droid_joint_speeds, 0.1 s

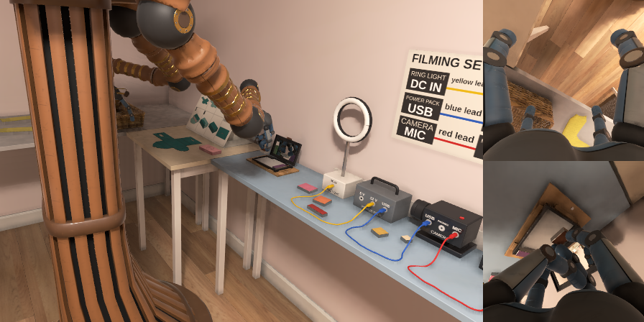R joints -23 45 -46 67 13 -91 59, 674 286 79, 34 0 -94, 94 7 34, 0, tips 0 33 116, 20 -1 182, 0 -6 152, -20 -1 182. L joints 40 57 86 99 -57 -98 -46, 72 831 107, 0 0 -100, 0 -100 0, 195, tips 0 110 179, 110 0 179, 0 -110 179, -110 0 179. Torso joints 383. Camera -146 -1084 599, 43 83 -35, 90 -44 5

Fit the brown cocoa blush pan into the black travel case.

[0.02, 0.06, 0.02, -0.25, 0.12, 0.31, -0.35, 1.00, 0.000, 0.000, 0.000, 0.000, 0.000, 0.000, 0.000, 0.000, 0.000, 0.000, 0.000, 0.000, 0.00, 0.00, 0.00, 0.00, 0.00, 0.00, 0.00, 0.00, 0.000, 0.000, 0.000, 0.000, 0.000, 0.000, 0.000, 0.000, 0.000, 0.000, 0.000, 0.000, 0.000]
